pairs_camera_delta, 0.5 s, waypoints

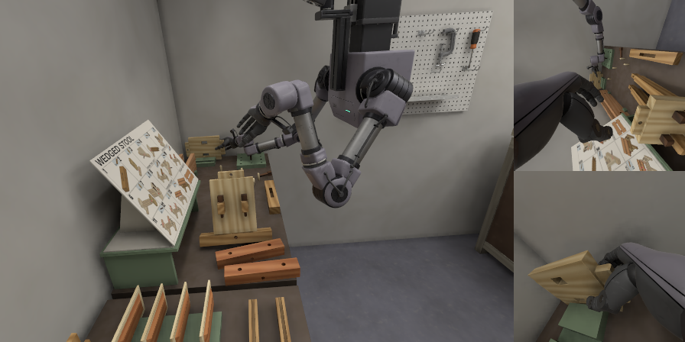R -245 -152 1688, -89 44 15, -5 -41 91, 47, tips 15 16 124, 23 77 126, 5 77 126, -13 77 122, -35 78 109. L -38 -99 889, -66 63 41, -21 38 -90, 50, tips 15 -14 124, 23 -79 125, 5 -79 125, -14 -79 121, -35 -80 109. Base. Camera 1416, -5 -91 -40

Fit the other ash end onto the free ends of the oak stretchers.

R: position x=+0 y=+0 z=+0 grip=-21 thumb thumb_x=+0 thumb_y=+10 thumb_z=+1 index index_x=-2 index_y=-13 index_z=+0 middle middle_x=+0 middle_y=-12 middle_z=+0 ring ring_x=+0 ring_y=-10 ring_z=+0 little little_x=+2 little_y=-11 little_z=+0 | L: grip=-1 thumb thumb_x=+0 thumb_y=+0 thumb_z=+0 index index_x=+0 index_y=+0 index_z=+0 middle middle_x=+0 middle_y=+1 middle_z=+0 ring ring_x=+0 ring_y=+0 ring_z=+0 little little_x=+0 little_y=+0 little_z=+0 | base forward=+0 left=+0 turn_left=+0.0
